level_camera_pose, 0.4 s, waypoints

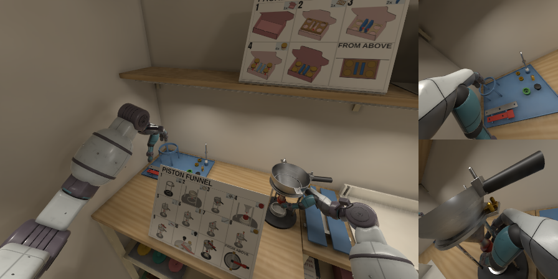R 328 604 478, -88 47 12, 14 1 99, 38, tips 22 29 153, 30 88 155, 6 87 154. L -254 469 671, -7 100 0, -13 -1 -99, 119, tips 22 30 142, 30 -146 143, 5 -146 144. Base. Camera 696, 0 52 85, 100 0 0
R582651369412547512514501599038t500500500i500500500m500500500 L437617418493600500487499401119t500500500i500500500m500500500 B500500500

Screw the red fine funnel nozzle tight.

R581651369430547554561500579038t499500500i501500500 L436617417t499500500
